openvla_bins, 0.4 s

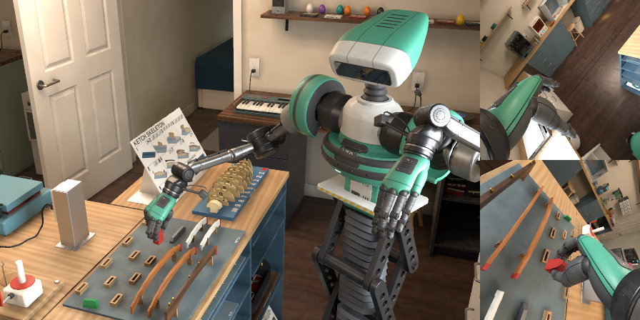R -269 243 1814, -23 83 51, -49 36 -80, 21, tips 15 27 124, 23 62 126, 6 62 126, -10 43 56, -22 42 51. L 314 119 1148, 1 91 42, 65 -33 69, 96, tips 15 12 123, 21 -106 124, 4 -106 125, -12 -107 122, -28 -104 102. Base. Camera 1074, -1 -91 -42

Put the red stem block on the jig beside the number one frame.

160 92 188 129 161 142 16 128 128 128 128 128 128 128 128 128 128 128 128 128 128 128 128 128 128 128 128 128 255 128 128 128 128 128 128 128 128 128 128 128 128 128 128 128 128 128 128
